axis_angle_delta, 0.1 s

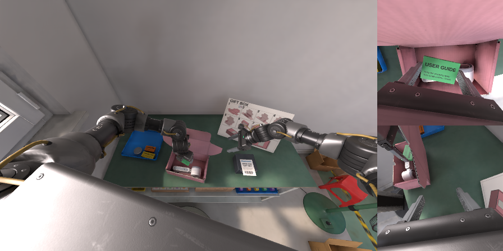R 566 -104 964, -3 62 -79, 100 4 0, 78. L 436 142 889, 13 -3 -99, -24 -97 0, 84. Base. Camera 123 22 1625, 60 18 -78, 29 -96 0

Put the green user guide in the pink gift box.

right position: 0.0 0.0 0.0
left position: 0.0 0.0 -1.0; rotation: 0.00 0.01 1.00 2.0; gripper: 7.5
